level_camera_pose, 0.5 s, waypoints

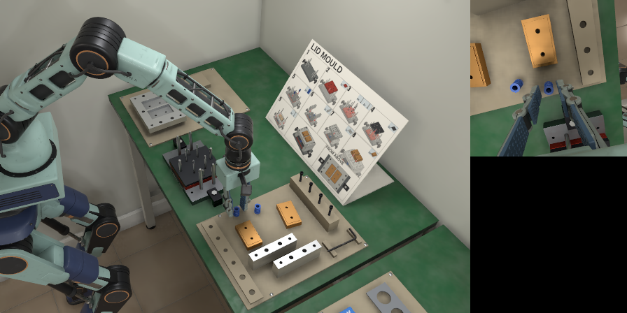R 16 1023 770, 0 100 0, -87 0 -49, 32. Base. Camera 1059, 1 73 68, 100 -1 0
R504756442500600500413500451032 B500500500

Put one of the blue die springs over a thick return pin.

R504757442500600501413500451007
